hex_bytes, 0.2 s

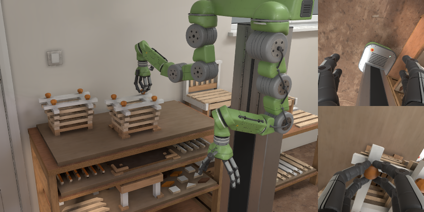R -93 542 1857, 0 100 0, 76 0 -65, 2, tips 20 -7 145, 18 11 146, -18 10 146, -18 -11 146. L 243 681 1115, 0 100 0, -77 0 63, 126, tips 18 74 147, 18 -74 147, -18 -74 147, -18 74 147. Base. Camera 770, 0 33 95, 100 -1 0

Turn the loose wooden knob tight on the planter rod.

80080080080580AD3CFFF800800800800800800800800800800800800800800800800800800000800800800800800800800800800800800800800800800
